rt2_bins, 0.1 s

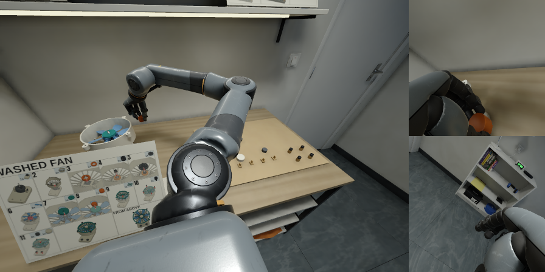R 436 -267 267, -1 0 -100, 100 1 -1, 96, tips 17 -13 122, 29 106 123, 6 107 125, -18 107 121. L -88 707 203, 2 1 -100, 71 -70 0, 23, tips 17 -26 124, 25 -66 125, 6 -66 125, -14 -43 56. Base. Head 76 40. Camera 71 83 552, 19 75 -64, 97 -24 0

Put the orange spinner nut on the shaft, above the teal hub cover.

0 128 128 128 128 128 128 0 128 128 128 128 128 128 128 128 128 128 128 128 106 126 130 128 129 129 232 128 128 128 128 128 128 128 128 128 128 128 128 128 128 128 128 128
